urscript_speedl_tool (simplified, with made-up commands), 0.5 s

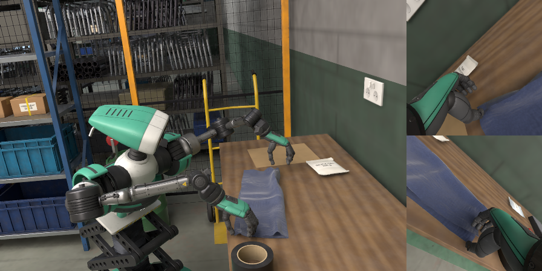R 56 626 928, 4 100 0, 100 -4 -4, 37, tips 15 22 124, 21 74 125, 4 75 125, -12 72 122, -28 74 110. L 269 579 1328, 1 100 1, -99 1 12, 47, tips 15 -16 125, 21 -78 126, 4 -78 126, -13 -78 121, -27 -80 109. Camera 642, -3 31 95, 100 10 0

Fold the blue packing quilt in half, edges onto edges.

right: speedl(in_tool([-0.001, 0.001, 0.000, 0.02, 0.00, 0.00]), a=5)
right: rq_move(105)
right: set_thumb([0.000, -0.007, 0.000])
right: set_index([0.000, 0.002, 0.001])
right: set_middle([0.001, 0.000, 0.000])
right: set_ring([0.000, 0.000, 0.000])
right: set_little([0.000, 0.000, 0.000])
left: speedl(in_tool([0.000, 0.000, 0.000, 0.00, 0.00, 0.00]), a=5)
left: rq_move(130)
left: set_thumb([0.000, 0.000, 0.000])
left: set_index([0.000, 0.000, 0.000])
left: set_middle([0.000, 0.000, 0.000])
left: set_ring([0.000, 0.000, 0.000])
left: set_little([0.000, 0.000, 0.000])
